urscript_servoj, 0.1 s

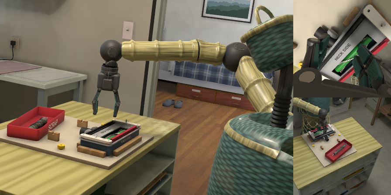R joints 123 22 69 87 -59 -85 -80, 773 3 130, 0 0 -100, -68 -73 0, 64. Torso joints 440. Camera -547 1063 575, 70 -68 -22, -67 -73 11
servoj([2.1473, 0.3896, 1.1969, 1.5247, -1.0306, -1.4782, -1.3877])
rq_move(110)
set_torso([0.440])

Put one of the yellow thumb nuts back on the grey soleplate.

servoj([2.0934, 0.4072, 1.2399, 1.4262, -1.0805, -1.5427, -1.8223])
